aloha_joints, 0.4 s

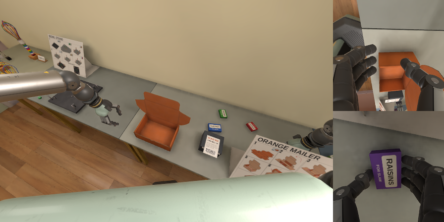R joints 74 84 -125 65 -41 17 2, 290 -728 22, 0 0 -100, 21 98 0, 48, tips 0 -36 145, 23 31 147, 0 30 147, -23 31 147. L joints 101 50 -126 98 -48 15 -70, 531 255 154, 1 -29 -96, 88 -45 14, 43, tips 0 31 145, 23 -30 147, 0 -30 147, -23 -30 147. Torso joints 923. Base. Head -5 54. Camera 127 -8 759, 58 -5 -81, -8 -100 0
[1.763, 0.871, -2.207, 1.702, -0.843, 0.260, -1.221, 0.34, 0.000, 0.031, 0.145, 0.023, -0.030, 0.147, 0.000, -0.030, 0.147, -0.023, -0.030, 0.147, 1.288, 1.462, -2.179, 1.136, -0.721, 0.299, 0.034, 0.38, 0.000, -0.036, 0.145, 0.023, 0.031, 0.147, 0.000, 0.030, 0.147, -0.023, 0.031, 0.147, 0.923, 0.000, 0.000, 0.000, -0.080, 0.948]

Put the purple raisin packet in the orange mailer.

[1.761, 0.869, -2.208, 1.699, -0.842, 0.261, -1.222, 0.35, 0.000, 0.031, 0.145, 0.023, -0.030, 0.147, 0.000, -0.030, 0.147, -0.023, -0.030, 0.147, 1.279, 1.456, -2.183, 1.132, -0.705, 0.302, 0.041, 0.25, 0.000, -0.026, 0.143, 0.023, 0.026, 0.145, 0.000, 0.023, 0.145, -0.023, 0.026, 0.146, 0.923, 0.000, 0.000, 0.000, -0.081, 0.948]
